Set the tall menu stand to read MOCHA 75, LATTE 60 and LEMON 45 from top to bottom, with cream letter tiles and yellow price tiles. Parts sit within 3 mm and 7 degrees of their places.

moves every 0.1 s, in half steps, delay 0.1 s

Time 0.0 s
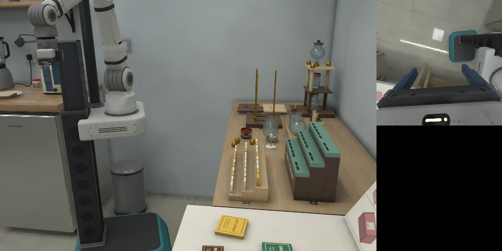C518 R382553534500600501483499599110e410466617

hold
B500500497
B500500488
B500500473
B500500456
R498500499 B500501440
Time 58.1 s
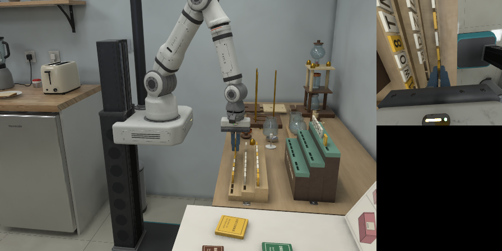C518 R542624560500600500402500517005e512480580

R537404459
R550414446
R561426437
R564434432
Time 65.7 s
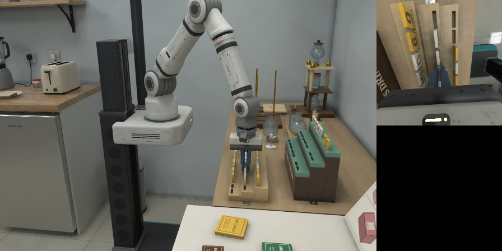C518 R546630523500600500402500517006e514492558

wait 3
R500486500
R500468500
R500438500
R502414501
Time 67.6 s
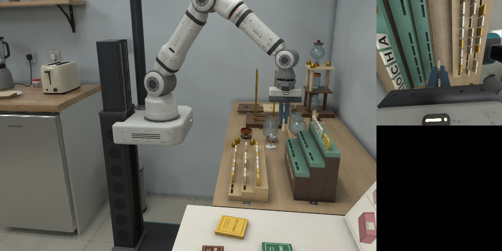C518 R586594546500600500402500518005e519483582

R580516547
R562518537
R537520524
R517518512
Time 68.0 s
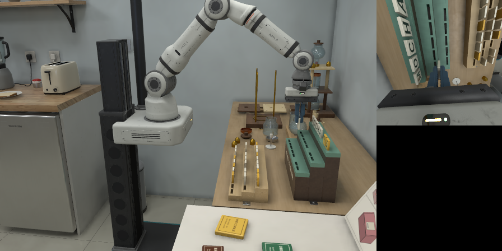C518 R603597556500600500402500517005e530490585

R505510504
hold
hold
hold
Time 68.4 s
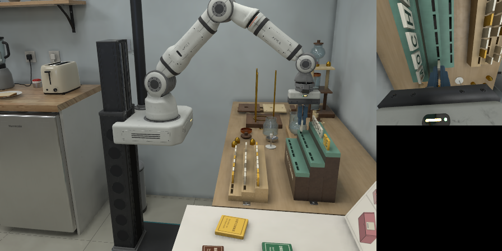C518 R606600558500600500402500518005e532492585

R501506498
R501512498
R500518500
R500520500
R500520500
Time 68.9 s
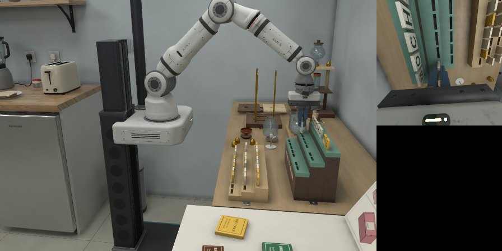C518 R606602557500600500402500518005e533493585

R500518500
R498512499
hold
hold
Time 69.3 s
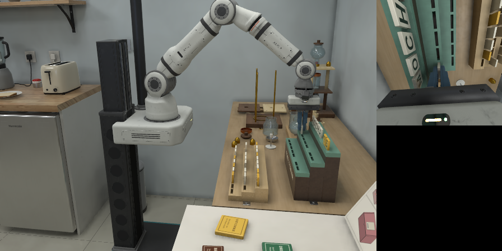C518 R606605557500600500402500518005e534494585

R500502500500500500513
hold
hold
hold
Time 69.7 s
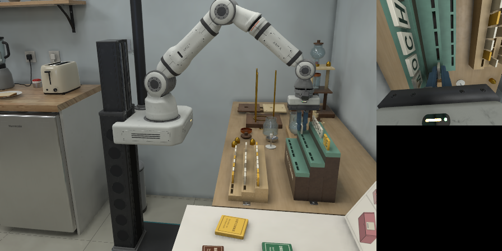C518 R606605557500600500402500517014e534494585

hold
hold
R500488500
R498472499
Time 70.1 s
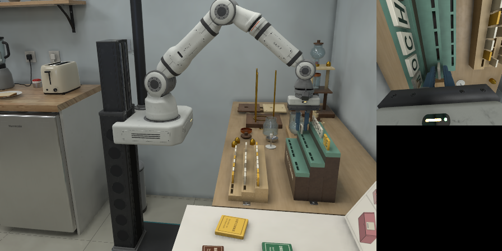C518 R606606557500600500402500517018e534494585

R496454499
R490444493
R472450475
R449462455
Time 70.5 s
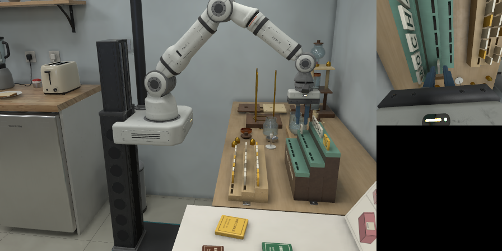C518 R605598557500600500402500517018e531491585

R429482439
R418496431
R415508428
R415514428
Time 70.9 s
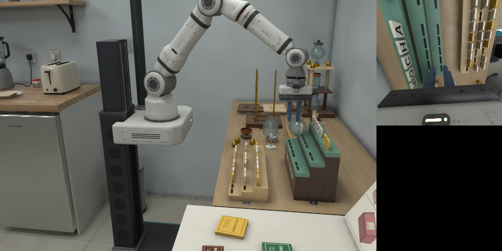C518 R592593546501600500402501517018e522485582

R417522429499500502500
R419526430
R419532430
R418534431
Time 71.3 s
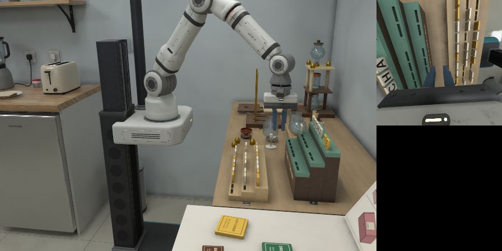C518 R575597531500600500402500517018e515483575

R420540434
R423546435
R425554436
R429558439
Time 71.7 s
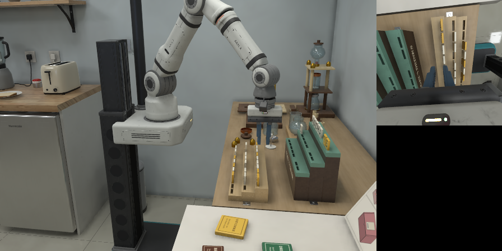C518 R559605518500600500402500517018e510485567

R436568447
R446574457
R465574471
R482564484
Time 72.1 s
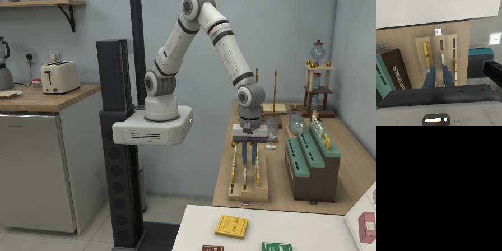C518 R546619507500600501402500518018e508491556

R495548496
R500530500
R500514500
R500504500
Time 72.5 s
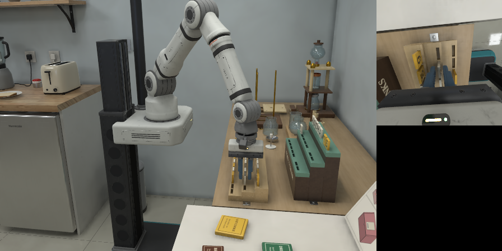C518 R543630505500600500402500517018e511497550

hold
hold
R500498500500500500482
hold
R500500500
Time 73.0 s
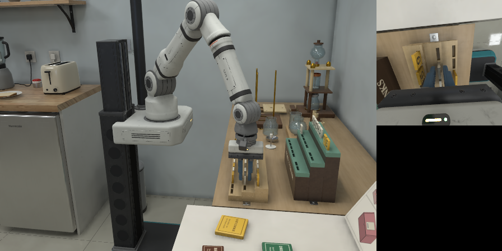C518 R543630505500600500402500517018e511497550

hold
hold
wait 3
R500488500
R500472500
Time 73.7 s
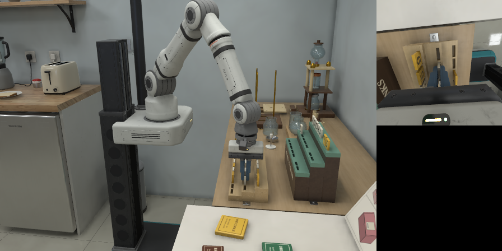C518 R543630505500600500402500517005e511497550

R500444500
R501422502
R512404510
R526400518
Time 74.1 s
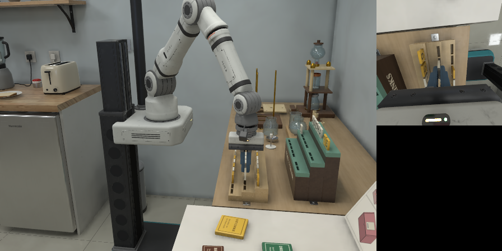C518 R543620505500600500402500517005e507491554

R547410533
R562426544
R578444555
R584458561
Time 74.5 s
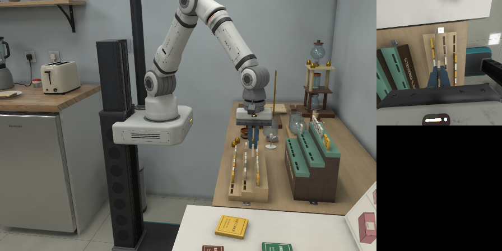C518 R552602511500600500402500518005e506484565

R587470564
R587480564
R589488565
R591494565
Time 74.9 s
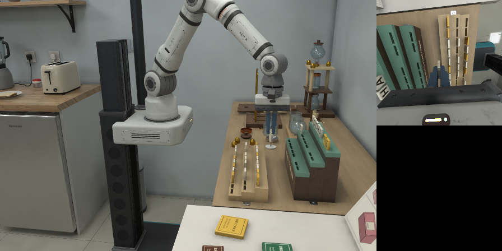C518 R569595523499600500402500518005e512483572

R591500565
R589504566
R587508564
R582512560
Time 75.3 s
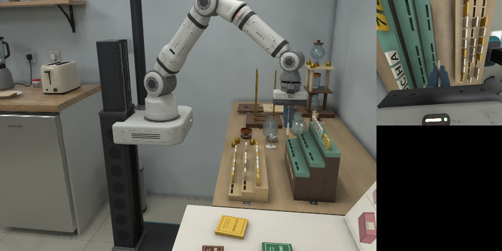C518 R588594537499600500402499518005e521486577

R569516550
R553518539
R531518522
R514516510
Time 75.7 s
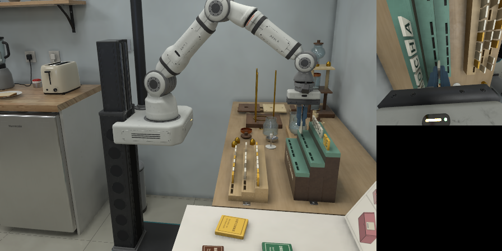C518 R602597547499600500402499517005e530492581

R503510503
hold
hold
hold
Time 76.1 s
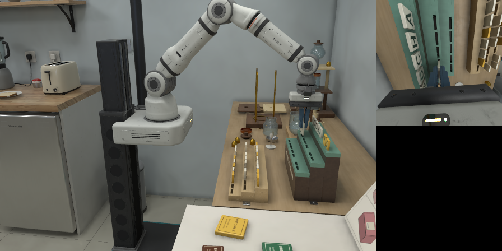C518 R604600549500600500402500518005e532493581

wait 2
R501504498
R501510498
R500516500
R499520502
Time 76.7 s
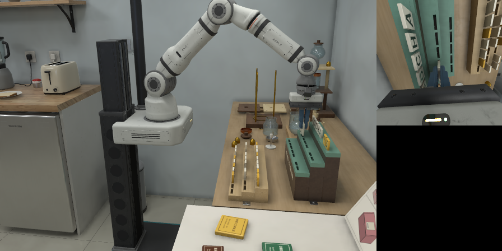C518 R604601548500600500402500518005e532494581

R499522502
R500520500
R500512500
hold
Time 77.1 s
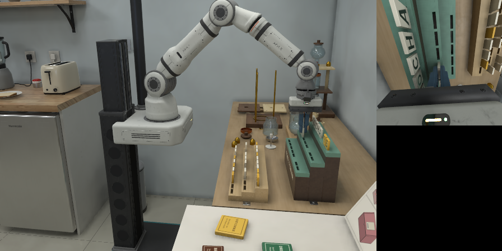C518 R604605548500600500402500518005e534496580

hold
R498502499500500500513
hold
hold
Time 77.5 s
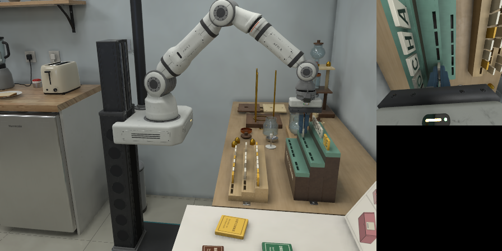C518 R604605548500600500402500518007e534495580

R500500500
hold
hold
hold
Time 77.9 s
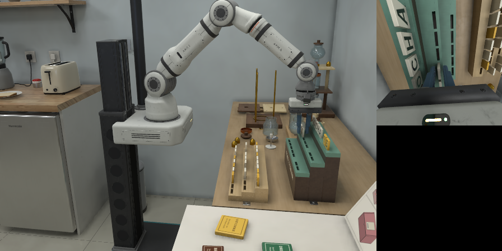C518 R604605548500600500402500518018e534496580

hold
R500488500
R500474500
R498458501
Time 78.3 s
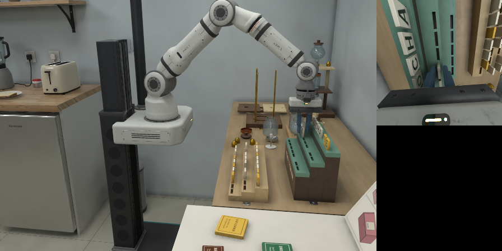C518 R604604548500600500402500518018e533495580

R493452504
R473460515
R448476528
R423494541
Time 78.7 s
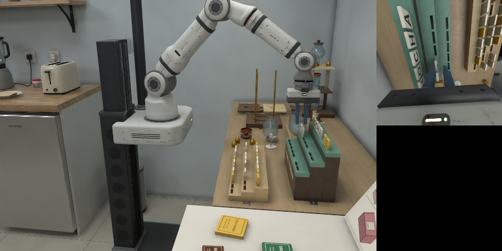C518 R599596551500600500402500518018e527488584

R412508551
R407522553
R407532551
R410540548
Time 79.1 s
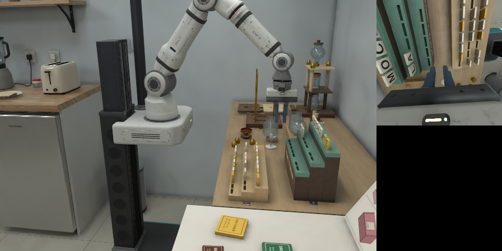C518 R583598560500600500402500518018e518481588

R412546549
R417556546
R422564543
R435574537
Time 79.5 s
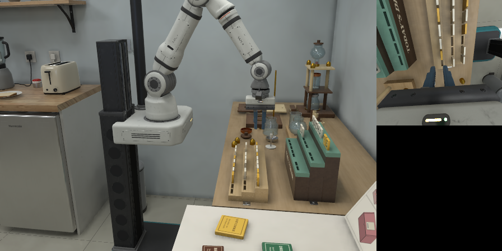C518 R565609570500600500402500517018e512477591

R448580528
R468578517
R485566508
R495546503
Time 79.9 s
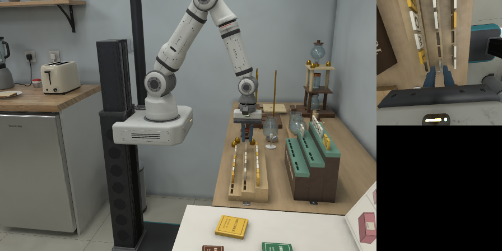C518 R556624575500600500402500517018e518481590

R498530501
hold
R500504500
hold
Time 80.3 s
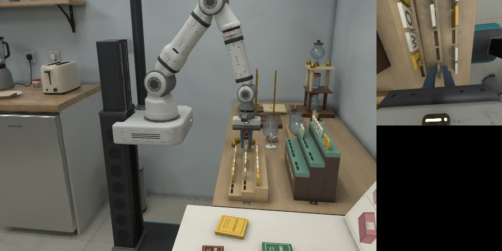C518 R556630575500600500402500517018e524485588

hold
R500500500500500500482
hold
hold
hold
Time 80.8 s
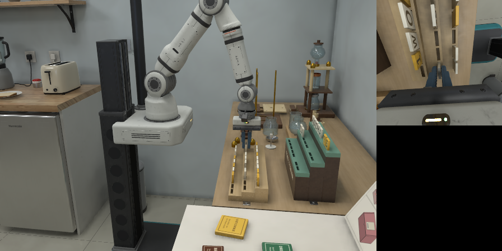C518 R556630575500600500402500517007e524485588

hold
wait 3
R500486500
R500472500
R500456500
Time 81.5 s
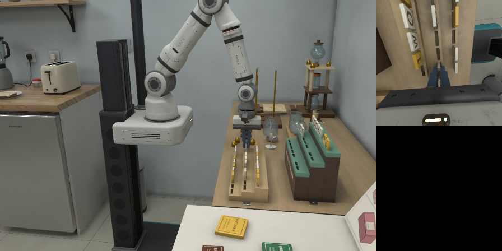C518 R556628575500600500402500517005e523484588

R503446497
R517434486
R533428474
R548424464
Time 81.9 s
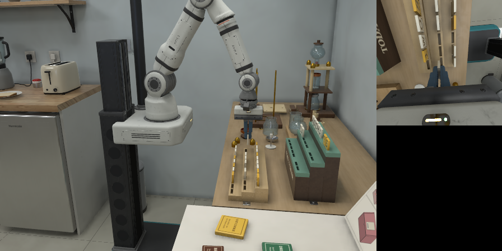C518 R558617574500600500402500517005e515479591

R559422457
R565424451
R568428447
R571434446
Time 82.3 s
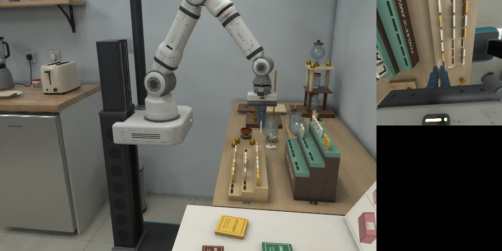C518 R570601565500600500402500517005e511476591

R573438445
R576442441
R579450440
R581464439
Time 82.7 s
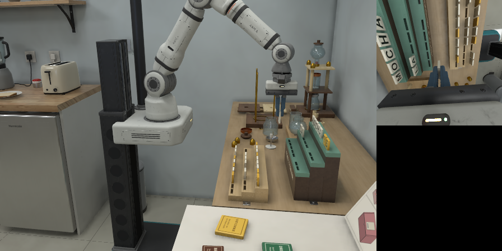C518 R585588553500600500402500517005e514479588

R579484440
R568514447
R551542461
R530560478
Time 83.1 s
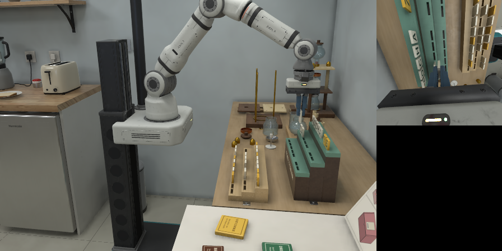C518 R600587542499600500402499518005e524487581

R513562491
R502548499
R500530500
R498514499
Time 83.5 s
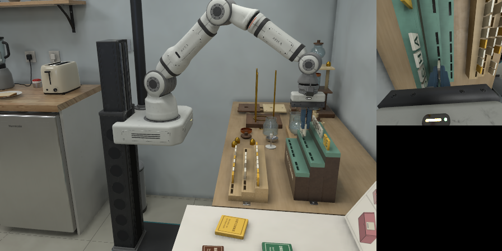C518 R603598540500600500402500518005e531494577

hold
hold
hold
R500506500
R500512500
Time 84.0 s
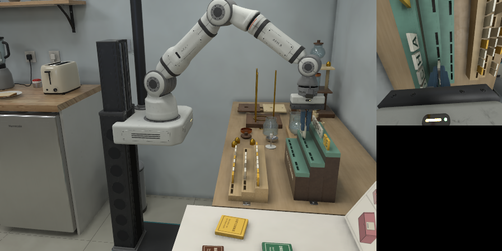C518 R603600540500600500402500518005e531495577

R500518500
R499518502
R499520502
R500520500
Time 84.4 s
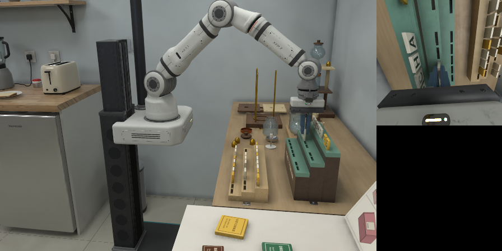C518 R603603540500600500402500518005e532496576

R500512500
hold
hold
R500500500500500500513
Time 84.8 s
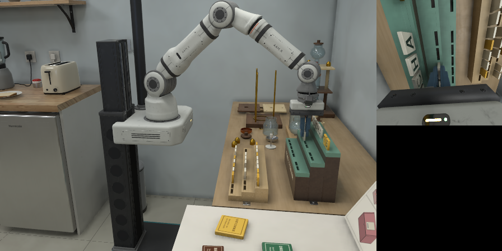C518 R603605540500600500402500518005e533497576

hold
hold
hold
hold
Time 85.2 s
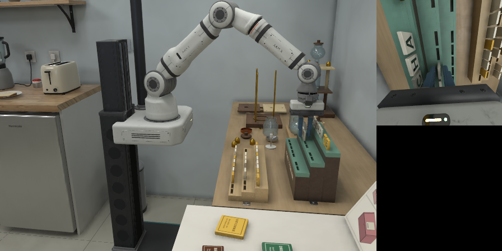C518 R603605540500600500402500518018e533497576

hold
R500488500
R498474499
R496452499
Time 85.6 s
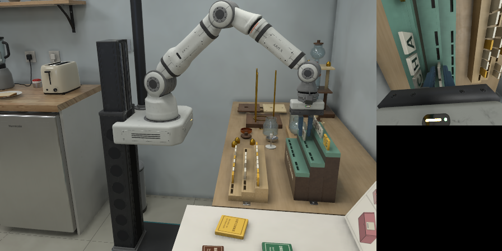C518 R603603540500600500402500518018e532496576

R489442497
R467448492
R441470487
R417498479
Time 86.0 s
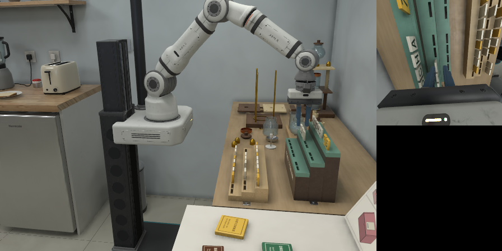C518 R598594539500600500402500518018e528492577

R404520477
R401538476
R404548477
R408558479
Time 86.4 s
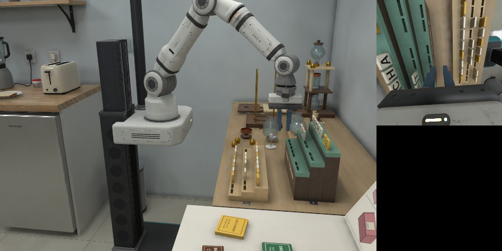C518 R579599534500600500402500518018e518485576

R414566480
R424574483
R436578485
R459574490
